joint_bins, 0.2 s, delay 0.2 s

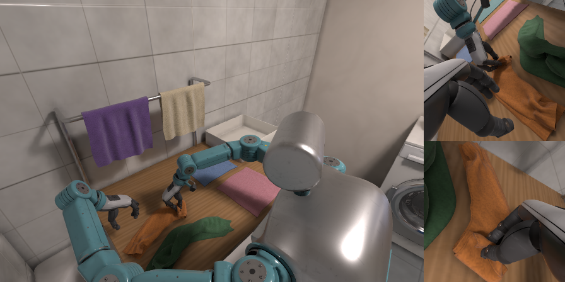R joints 102 1 -95 66 85 -61 13, 577 77 33, -13 -17 -98, 58 79 -21, 0, tips 15 35 126, 21 50 125, 4 50 126. L joints 89 40 -48 61 100 -100 -69, 597 286 132, 0 -1 -100, 1 100 -1, 50, tips 15 -14 124, 21 -79 126, 4 -79 125. Torso joints 185. Base. Camera 30 456 762, 57 -64 -51, -75 -66 -1

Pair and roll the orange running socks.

127 131 128 133 124 133 131 86 128 127 128 128 130 127 128 131 128 128 128 128 128 128 128 128 134 128 128 128 128 128 128 128 128 128 128 128 128 128
